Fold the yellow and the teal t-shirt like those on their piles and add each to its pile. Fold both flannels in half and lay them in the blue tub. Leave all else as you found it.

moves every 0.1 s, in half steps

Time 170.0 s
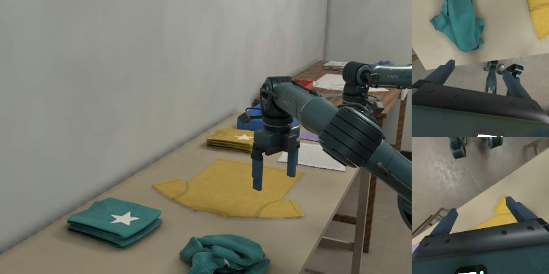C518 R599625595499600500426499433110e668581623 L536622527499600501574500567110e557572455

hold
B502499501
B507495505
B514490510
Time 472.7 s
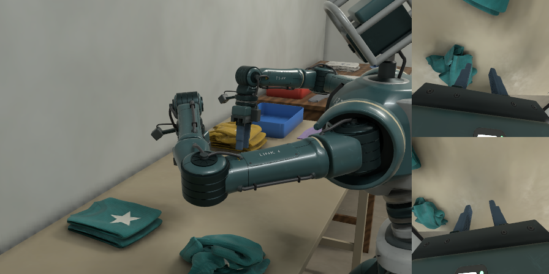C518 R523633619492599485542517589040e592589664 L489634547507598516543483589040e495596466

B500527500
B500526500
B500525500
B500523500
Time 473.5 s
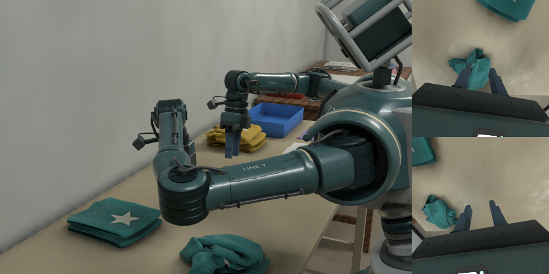C518 R515634602492599485542517589040e584589646 L480634529507598516543483589040e487596448

B500514500
B500512500
B500511500
B500509500
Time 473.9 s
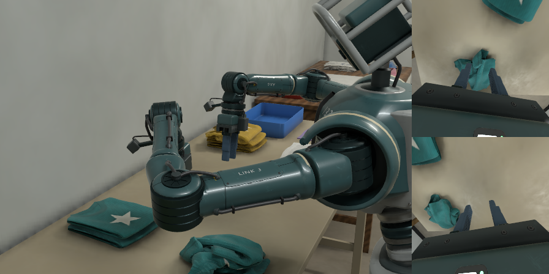C518 R513634597492599485542517589040e581589641 L478634524507599516543483589040e484596443

B500507500
B500505500
hold
hold
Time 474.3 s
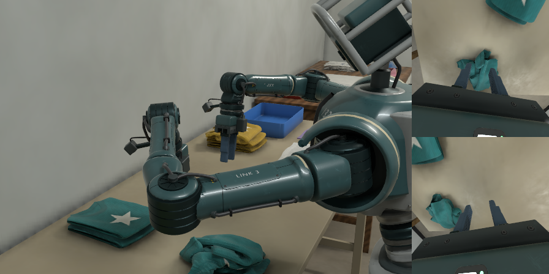C518 R512633594492599485542517589040e580589639 L477634522507598516543483589040e483596441

hold
R514504480496500501500 L501502478502500499500
R530508458492500501500 L501506455506500498500
R540512444488500502500 L503508440507500496500
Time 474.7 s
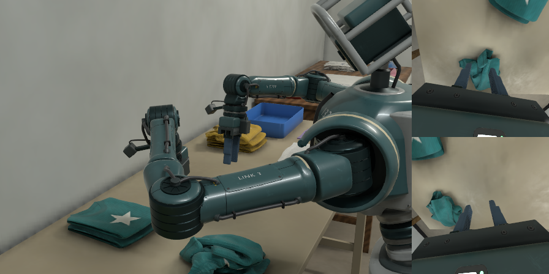C518 R515634590492598482542520588040e582590640 L477634518508598517543481588040e485596436

R541516441488502502500 L504512437507500496500
R542520439486502503500 L506516439509500495500
R543524434486500503500 L510518437509500495500
R542528433485500501500 L514520442509500495500
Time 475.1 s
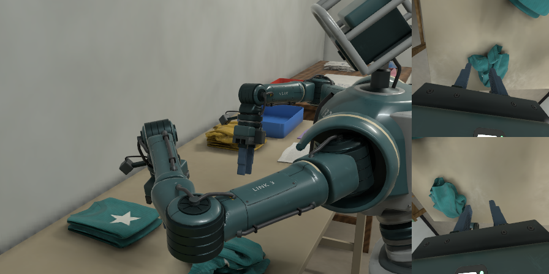C518 R524638577489596473542529586040e586594641 L479637504511597524542474587040e493597420

R540532431484500501500 L517526445511500494500
R538536432484500501500 L520530449511500494500
R535538435486500503500 L522532452511500494500
R530540441486502503500 L521534457511500494500
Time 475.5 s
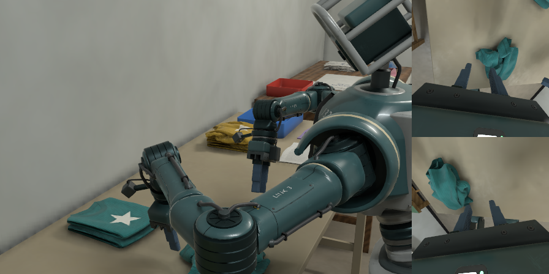C518 R532646562488592463542539582040e586600640 L483644493515594531541465584040e504596407

R527540444488502502500e499528496 L521536463509500495500
R523540450488500502500e496526493 L521534469507500496500
R519536457490500501500 L519532475507500496500
R511522475494500500500 L512518485
